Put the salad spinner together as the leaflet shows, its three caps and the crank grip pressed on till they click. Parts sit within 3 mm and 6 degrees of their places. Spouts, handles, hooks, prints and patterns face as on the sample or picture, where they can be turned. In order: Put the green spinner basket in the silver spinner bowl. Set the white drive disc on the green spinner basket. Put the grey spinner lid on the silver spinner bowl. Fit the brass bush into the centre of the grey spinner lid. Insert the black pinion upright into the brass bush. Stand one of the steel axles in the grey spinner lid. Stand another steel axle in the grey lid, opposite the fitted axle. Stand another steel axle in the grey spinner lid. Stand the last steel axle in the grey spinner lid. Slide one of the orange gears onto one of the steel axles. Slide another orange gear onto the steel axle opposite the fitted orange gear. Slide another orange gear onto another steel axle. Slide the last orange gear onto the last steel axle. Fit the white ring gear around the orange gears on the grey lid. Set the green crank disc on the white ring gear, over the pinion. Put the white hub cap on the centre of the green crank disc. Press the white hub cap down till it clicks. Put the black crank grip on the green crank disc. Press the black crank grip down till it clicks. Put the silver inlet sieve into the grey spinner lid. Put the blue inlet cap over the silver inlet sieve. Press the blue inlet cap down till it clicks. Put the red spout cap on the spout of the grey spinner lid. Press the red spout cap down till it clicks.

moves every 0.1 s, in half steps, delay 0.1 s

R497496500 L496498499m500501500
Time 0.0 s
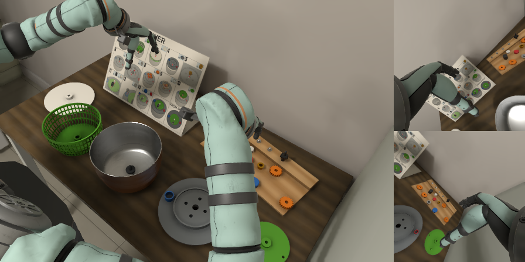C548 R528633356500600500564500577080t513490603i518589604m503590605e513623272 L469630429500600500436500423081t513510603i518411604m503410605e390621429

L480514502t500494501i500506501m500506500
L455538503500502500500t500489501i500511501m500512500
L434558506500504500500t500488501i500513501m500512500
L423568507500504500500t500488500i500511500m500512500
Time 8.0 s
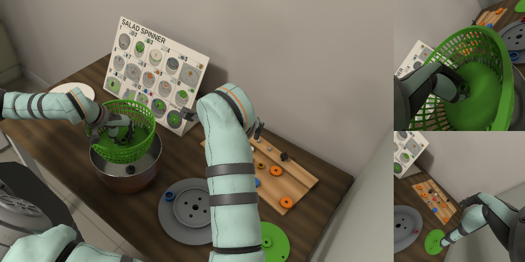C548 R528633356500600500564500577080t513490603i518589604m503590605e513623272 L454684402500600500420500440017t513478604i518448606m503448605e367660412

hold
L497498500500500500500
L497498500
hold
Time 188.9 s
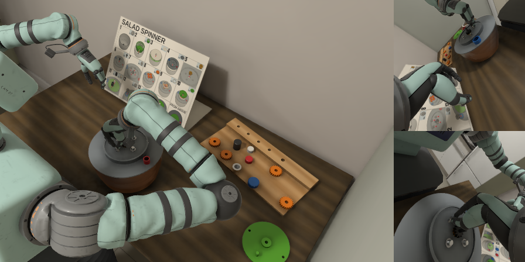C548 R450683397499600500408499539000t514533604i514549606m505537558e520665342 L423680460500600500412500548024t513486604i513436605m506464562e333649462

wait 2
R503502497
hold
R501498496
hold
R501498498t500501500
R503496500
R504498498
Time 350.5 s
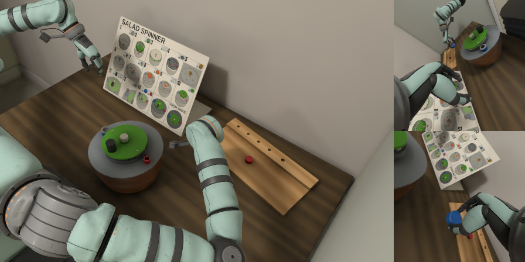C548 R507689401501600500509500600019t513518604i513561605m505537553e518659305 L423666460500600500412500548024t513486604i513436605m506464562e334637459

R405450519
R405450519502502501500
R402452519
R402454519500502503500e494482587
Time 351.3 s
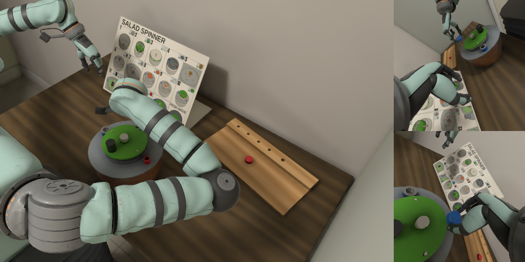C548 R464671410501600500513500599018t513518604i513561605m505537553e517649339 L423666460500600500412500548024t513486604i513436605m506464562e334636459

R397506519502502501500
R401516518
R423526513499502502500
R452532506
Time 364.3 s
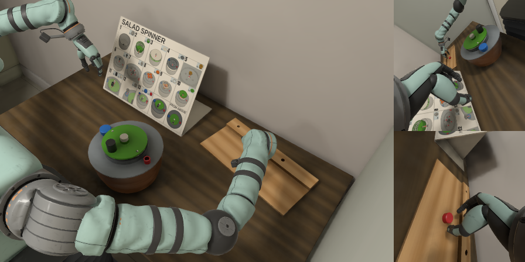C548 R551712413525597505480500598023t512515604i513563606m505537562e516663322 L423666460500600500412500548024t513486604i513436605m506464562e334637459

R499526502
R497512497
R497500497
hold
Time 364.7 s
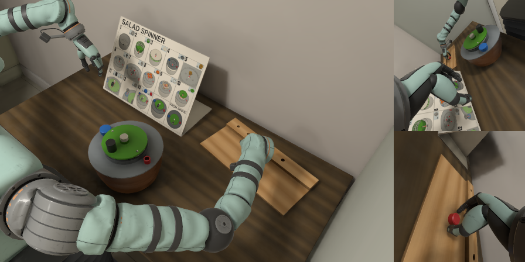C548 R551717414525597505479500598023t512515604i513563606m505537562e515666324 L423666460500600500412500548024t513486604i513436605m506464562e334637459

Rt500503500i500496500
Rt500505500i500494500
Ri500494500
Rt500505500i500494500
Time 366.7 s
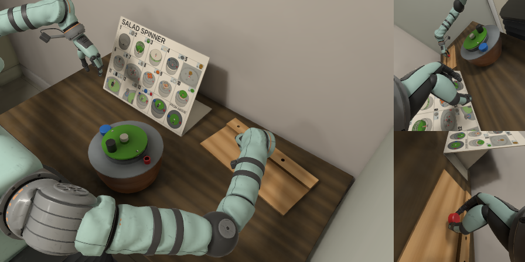C548 R547710412524597509467500594012t513521604i513554605m506537555e516663321 L423666460500600500412500548024t513486604i513436605m506464562e334637459

R423464473500464500500
R426466473499462502500
R426464473499462502500
R424464475500462503500
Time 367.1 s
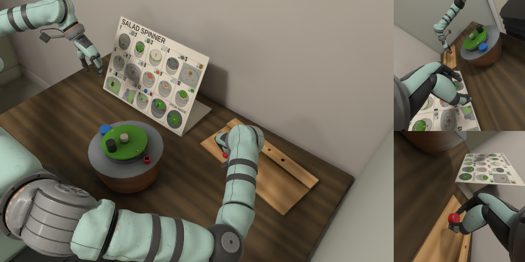C548 R529701406521596516439501579012t513521604i513554605m506538553e518661313 L423666460500600500412500548024t513486604i513436605m506464562e334637459

R424464475500462503500
R423464473499462502500
R423464473499462502500
R424464475499464502500
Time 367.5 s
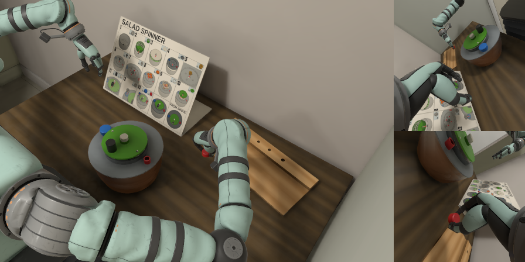C548 R512694401516596521419501559012t513521604i513554605m506538553e519658309 L423666460500600500412500548024t513486604i513436605m506464562e334637459

R424464475499464502500
R424464475500462503500
R424464475500462503500
R424462475499462502500
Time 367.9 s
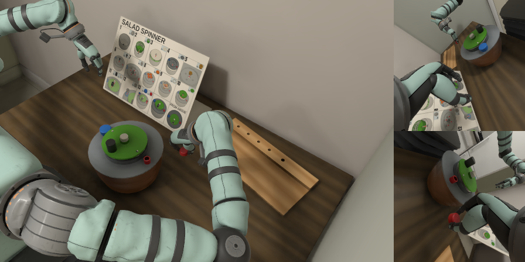C548 R495686396509596525406500534012t513521604i513554605m506538553e520655308 L423666460500600500412500548024t513486604i513436605m506464562e334637459

R424462475499462502500
R426464476499462502500
R429468476499462502500
R443486480499466502500
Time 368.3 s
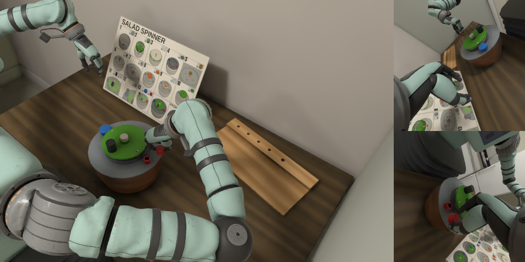C548 R479679391502597526400501506012t513521604i513554605m506538553e521651312 L423666460500600500412500548024t513486604i513436605m506464562e334637459

R461506487500470503500
R480508493500482503500
hold
hold
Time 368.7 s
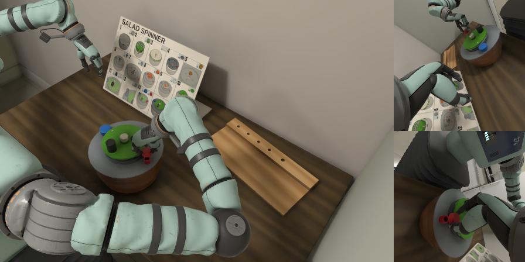C548 R472679388497597526401500489012t513521604i513554605m506538553e521652317 L423666460500600500412500548024t513486604i513436605m506464562e334637459

hold
hold
R500498497
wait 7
R494506498502500486500
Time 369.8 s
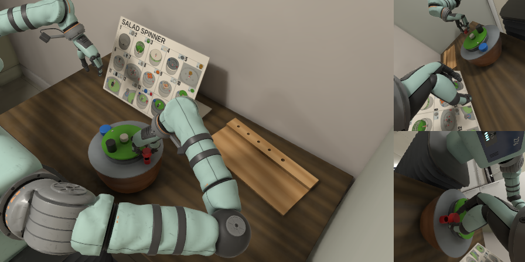C548 R472679388497597525401499489012t513521604i513554605m506538553e521652317 L423666460500600500412500548024t513486604i513436605m506464562e334637459

R490514497502500473500e498500517
R487514497503500471500
R487512497504500474500
R491510498502500483500i501490497
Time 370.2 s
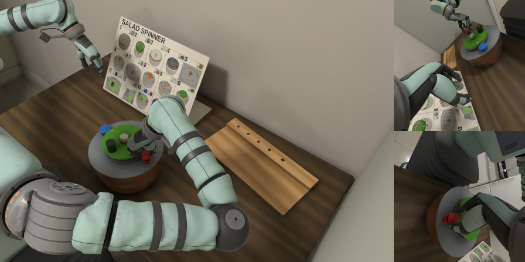C548 R471682388512596527402515489012t513521604i513554605m506538553e521652319 L423666460500600500412500548024t513486604i513436605m506464562e334636459

R498508499
R501504498
R503500497
R504498498
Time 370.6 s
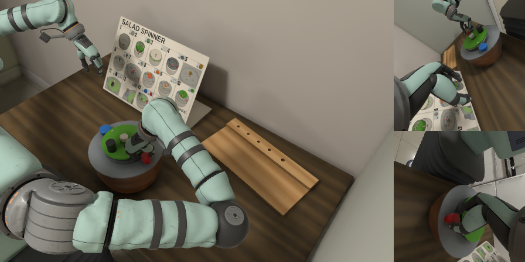C548 R470684388519594528403523489012t513521604i513554605m506538553e520652321 L423666460500600500412500548024t513486604i513436605m506464562e334637459

R506498500500500503500
R506498500500500513500
R507500498499500523500
R507500498497500529500
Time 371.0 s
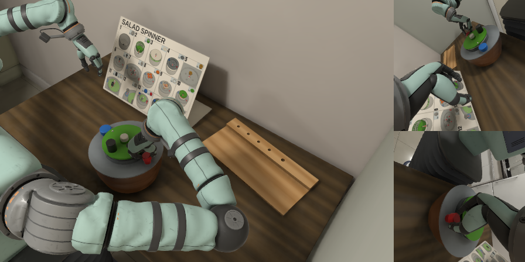C548 R471685388512595527402516489012t513521604i513554605m506538553e520653319 L423666460500600500412500548024t513486604i513436605m506464562e334636459

R507500498498500527500
R501502498500500516500
R497504497499500504500
R497504497
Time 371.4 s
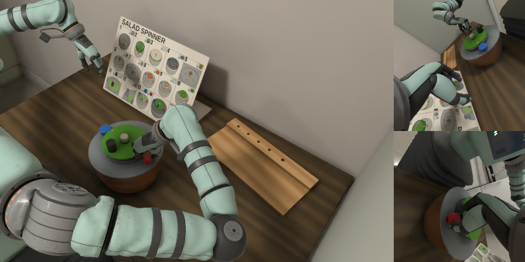C548 R472685388497597526401500489012t513521604i513555605m506538553e519656316 L423666460500600500412500548024t513486604i513436605m506464562e334637459

R498502499
R498500499
hold
hold
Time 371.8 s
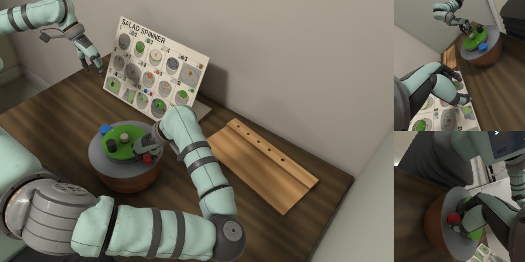C548 R472686388497597525401500489012t513521604i513554605m506538553e519657316 L423666460500600500412500548024t513486604i513436605m506464562e334636459

Rt501508498i501492498
R498494499t500503499i500497499
Rt500499500i500501500
Rt500499500
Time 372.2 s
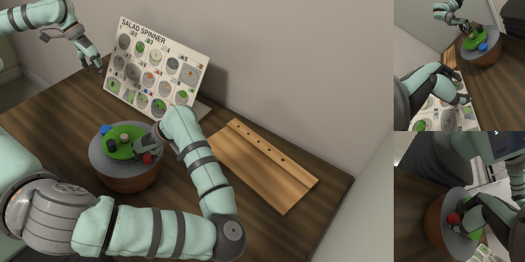C548 R472686388497597525401500488013t513521604i512555605m506538553e519657316 L423666460500600500412500548024t513486604i513436605m506464562e334636459

R500496497t500498500i500502500
Rt500498500i500502500
Rt500496500i500505500m500500501
Rt500498500m500499505
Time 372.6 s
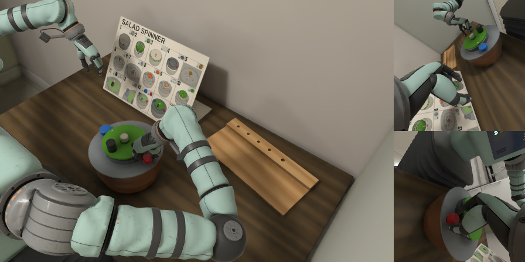C548 R472686388497597525401500488017t512518604i512558605m506538553e519656316 L423666460500600500412500548024t513486604i513436605m506464562e334636459

Rm500498506
R498496499497500500500m500499506
R497488500486500498500m500500505
R499482502474500496500
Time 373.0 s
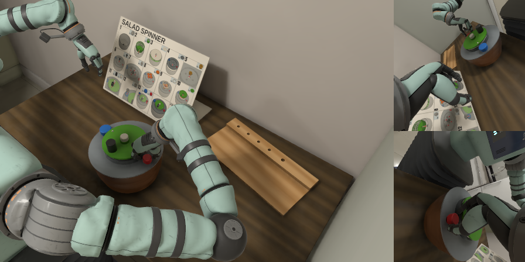C548 R471685388497597523401500489019t512517604i512561605m506536560e519656316 L423666460500600500412500548024t513486604i513436605m506464562e334636459

R499480504469500497500
R497480503469500497500
R499488502481500497500
R500498500
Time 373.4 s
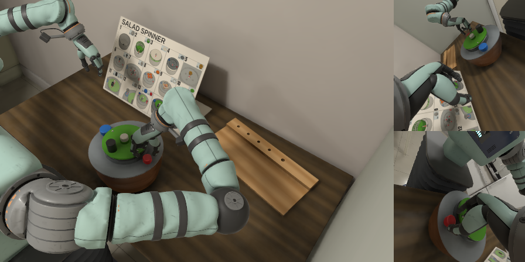C548 R471682389500600501401500488020t512517604i512562605m506537562e521648326 L423666460500600500412500548024t513486604i513436605m506464562e334636459

R500500497
R500500494500500500500
R500498497
Rt500503500i500497500
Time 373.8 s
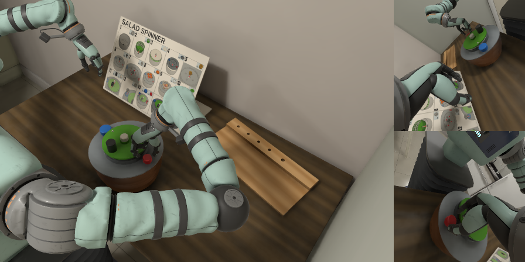C548 R472682388500600500401500488020t512517604i512562605m506537562e520648327 L423666460500600500412500548024t513486604i513436605m506464562e334636459

Rt500509500i500491500
Rt501512500i501488500
Rt500505500i500495500
Rt501508498i501492498m500500499
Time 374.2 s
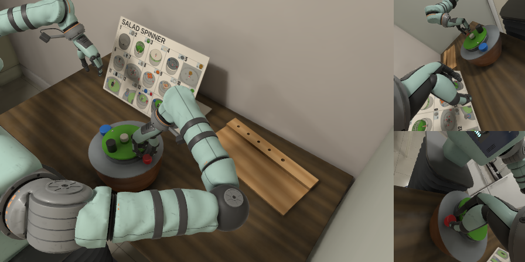C548 R472682389500600500401500488009t513524605i513554606m506537562e520648327 L423666460500600500412500548024t513486604i513436605m506464562e334636459

Rt500501500i500497500m499500500
Rt500503500
Rt500500501m500500501
Rt501510497i502490496m500500499
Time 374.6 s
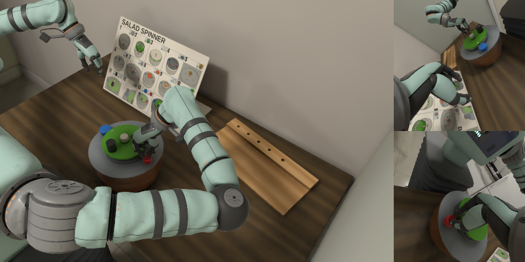C548 R472682389500600500401500488001t513529604i513549606m505537562e520648327 L423666460500600500412500548024t513486604i513436605m506464562e334636459

Rt500501500i500499500m500500501
hold
Rm500500501
hold
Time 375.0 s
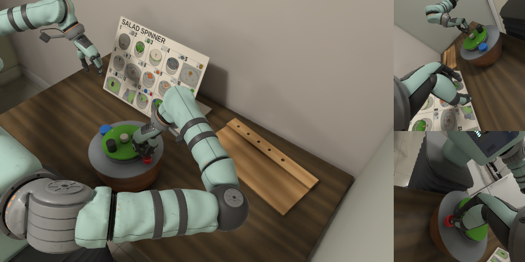C548 R472682389500600500401500488000t513530604i513548605m505536563e520648327 L423666460500600500412500548024t513486604i513436605m506464562e334636459

Ri500501500
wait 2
R500502497
R500506497
R498508499
R498508499
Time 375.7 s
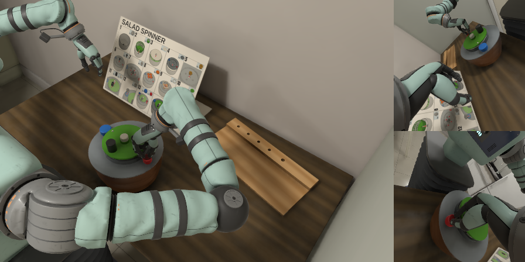C548 R472683389500600500401500488000t513530604i513548605m505536563e520648327 L423666460500600500412500548024t513486604i513436605m506464562e334636459

R500512497
R501514498
R501518498
R501522498t499500501
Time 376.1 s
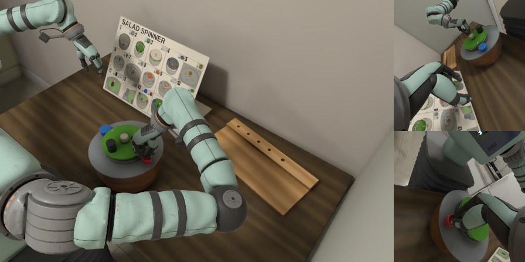C548 R471684389500600500401500489000t513530604i514548605m505536563e520648327 L423666460500600500412500548024t513486604i513436605m506464562e334636459

R503526497i500502501
R503530497
R501534498t498499501
R501500498i499502500 L503498500
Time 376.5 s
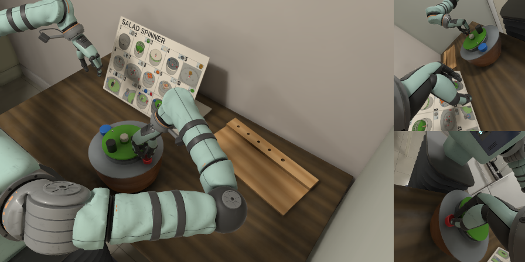C548 R471684389501600500401501489000t514531604i514548605m505536563e520648327 L423666460500600500412500548024t513486604i513436605m506464562e334637459

R503500500500500500500
hold
Ri500499500
hold
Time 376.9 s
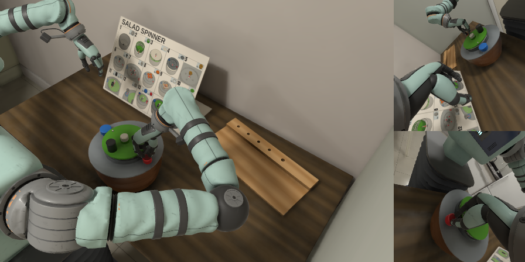C548 R472684389501600500401501489001t512530605i513550606m505537563e520648328 L423667460500600500412500548024t513486604i513436605m506464562e334637459

Rt500500499
R500488497500504500500
R498466493500512500500
R490444487500520500500t501496500i500504500
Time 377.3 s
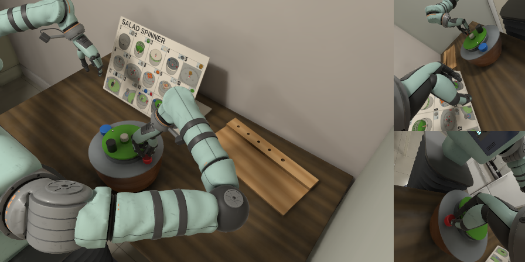C548 R472682389501600500400501491000t512530604i513549606m505537563e521648327 L423666460500600500412500548024t513486604i513436605m506464562e334637459

R483432477500528500500t501490500i500510500
R478430470500534500500t500485500i499515500
R475428468502534501500t500483500i499518500
R476432469500532503500t500482500i500518500
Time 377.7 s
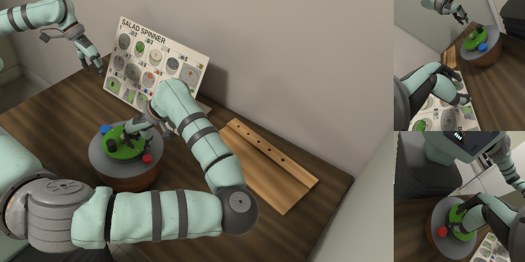C548 R468667384501600500401501514017t513519605i513560606m505537563e523639321 L423666460500600500412500548024t513486604i513436605m506464562e334636459

R481440473499528502500t500481500i500518500
R486458480499520502500t500481499i500517499
R492480491t500484499i500514498
hold
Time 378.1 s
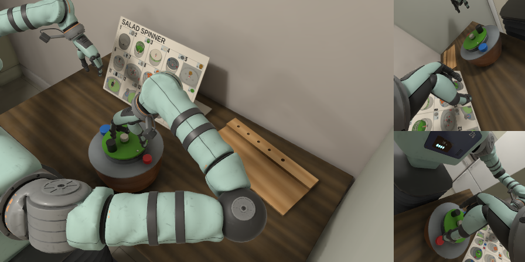C548 R464656379501600500405501532052t512496604i512584605m505537563e524629314 L423666460500600500412500548024t513486604i513436605m506464562e334637459

hold
Rt500498500
hold
hold
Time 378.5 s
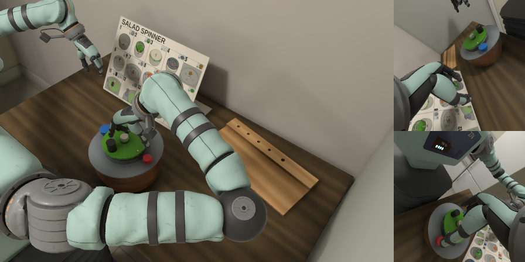C548 R464656379500600500405500532060t513489603i513588604m505537563e524629314 L423666460500600500412500548024t513486604i513436605m506464562e334637459

hold
R477510517500496500500t500504501i500497501
R455522537500490500500t500509501i500491501
R439530553500486500500t500511501i500488501
R431536559502486501500t500513500i500488500
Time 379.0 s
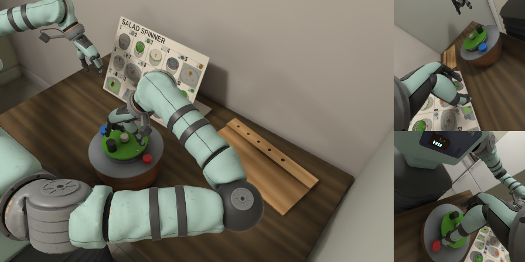C548 R461658382500600500404500529057t513491604i513587605m505537563e523632322 L423666460500600500412500548024t513486604i513436605m506464562e334637459

R442542546502486501500t500512500i500489500
R462542526503488500500t500512500i500488500
R482524508503494500500t500505500i500497500
R496506499t501513499i501489499m500500498
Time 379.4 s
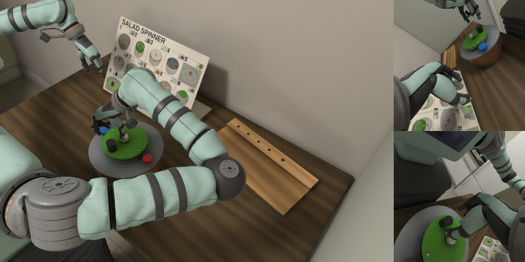C548 R447669394500600500402500518032t513508604i513569606m505537563e519640339 L423667460500600500412500548024t513486604i513436605m506464562e334636459

Rt500503500i500497500m500500499
Rt500502500
Rm500500501
hold
hold
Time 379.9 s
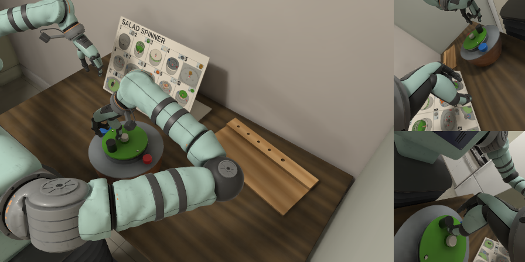C548 R447670394500600500402500517023t513515604i513563605m505536562e518641340 L423666460500600500412500548024t513486604i513436605m506464562e334637459

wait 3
R500516497
R500534497
R501534498
R501526498
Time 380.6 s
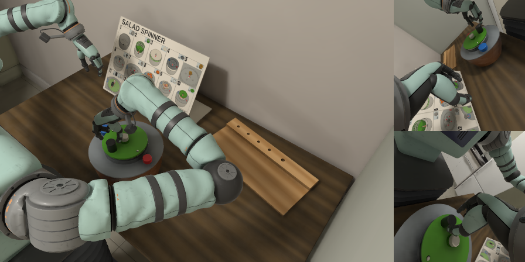C548 R447673394500600500402500517023t513515604i513564606m505536562e518644339 L423666460500600500412500548024t513486604i513436605m506464562e334637459

R500514497
hold
hold
Rt500503500i500497500
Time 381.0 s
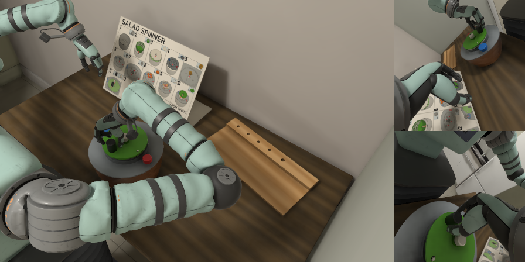C548 R447678394500600500402500517023t513515604i513564606m505536562e518646339 L423666460500600500412500548024t513486604i513436605m506464562e334637459

Rt500505500i500494500
Rt500505500
Rt500504500i500494500
Rt500504500i500494500
Rt500504500i500494500
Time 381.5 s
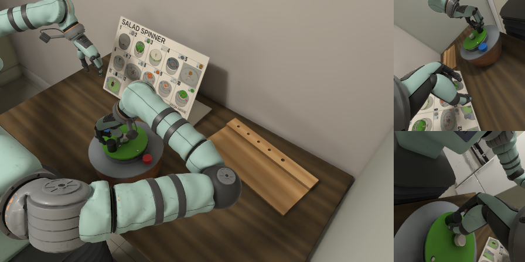C548 R447678394500600500402500517015t513519604i513558606m505536562e518646339 L423666460500600500412500548024t513486604i513436605m506464562e334637459

Rt500501500i500497499
Rt500505499i501494498m500500498
Rm500500497
Rt501507499i501493499
Rt500507499m500500497
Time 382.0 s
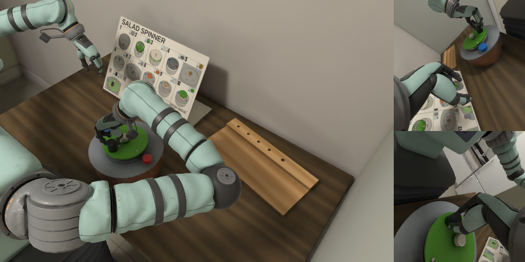C548 R447678394500600500402500517013t513520605i513555605m505537560e518646339 L423666460500600500412500548024t513486604i513436605m506464562e334637459

hold
Rt500506499m500500497
R500498497500498500500
R500498497500496500500
R503498497500492500500
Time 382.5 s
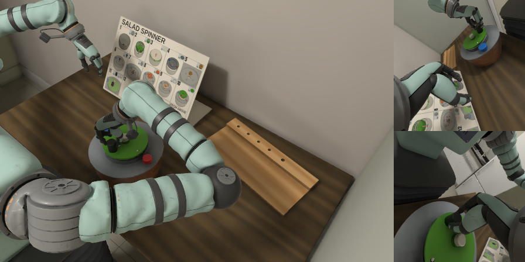C548 R447678394500600500401500516013t513520605i513555606m505537557e518646339 L423666460500600500412500548024t513486604i513436605m506464562e334637459

R504498495500490500500
R501498496500490500500
hold
R500498497
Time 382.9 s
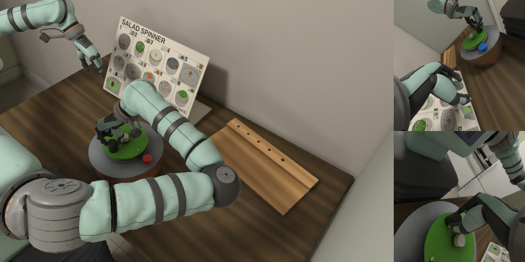C548 R448678394500600500401500510013t513520605i513555606m505537556e517646339 L423666460500600500412500548024t513486604i513436605m506464562e334637459

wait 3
Rt500503499i500497499
Rt500499500i500499500
Ri500501500
Rt500498500i500502500
Rt500498500i500502500
Rt500497500i500503500
Rt500494500i500508500m500500502
Rt500497500m500501503
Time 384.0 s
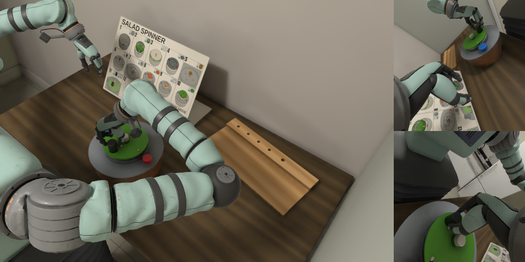C548 R448678394500600500400500510018t513517605i513559606m505537556e517646340 L423666460500600500412500548024t513486604i513436605m506464562e334637459

Ri500504499m500500505
hold
hold
Rm500500501
Rm500500501
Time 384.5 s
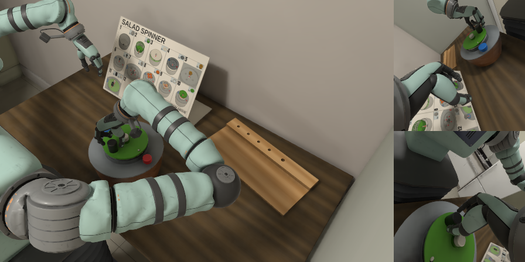C548 R448678394500600500400500510024t513514605i513564605m505537562e517646340 L423666460500600500412500548024t513486604i513436605m506464562e334637459

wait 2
R500476497
R498452496
R490436487
R482426474t500497500i500503500
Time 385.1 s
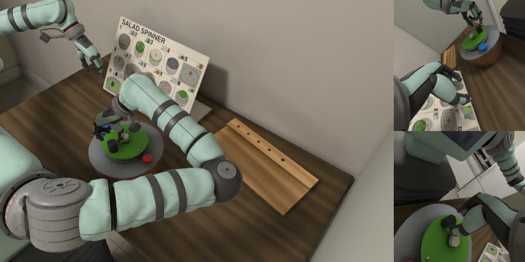C548 R447671393500600500400500510024t513514605i513564605m505536562e518643340 L423666460500600500412500548024t513486604i513436605m506464562e334636459

R476422466t500492500i500508500
R472424462t500486500i500513500e500456506
R475436465t500483500i500516500e499464504
R479452472t500482498i500517498
